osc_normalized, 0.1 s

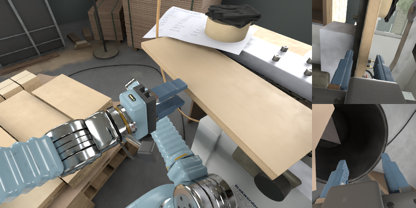R 753 -431 71, 28 -40 -87, 60 -64 49, 60. L 232 -236 621, 1 -100 0, 0 0 100, 38. Camera 39 -46 871, 57 -39 -73, -57 -82 0

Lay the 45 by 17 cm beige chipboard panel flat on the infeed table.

[0.000, 0.000, 0.000, 0.000, 0.000, 0.000, -0.27, 0.003, 0.002, 0.002, 0.000, 0.000, 0.000, 0.99]
